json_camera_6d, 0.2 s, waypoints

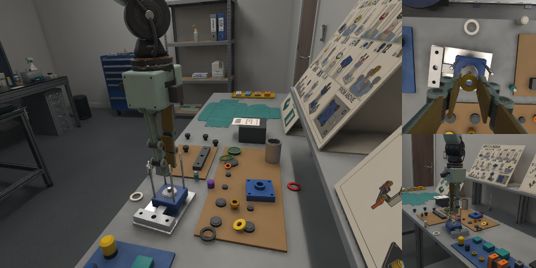R -91 75 592, 5 91 41, 36 -40 84, 30. Camera 1248, -5 -91 -42
{"arm": {"position": [-0.091, 0.075, 0.592], "rotation": [-0.931, -0.107, 0.350, 0.362, -0.403, 0.840], "gripper": 0.030}}

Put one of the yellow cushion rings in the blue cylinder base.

{"arm": {"position": [-0.090, 0.106, 0.606], "rotation": [-0.930, -0.101, 0.353, 0.362, -0.408, 0.838], "gripper": 0.022}}
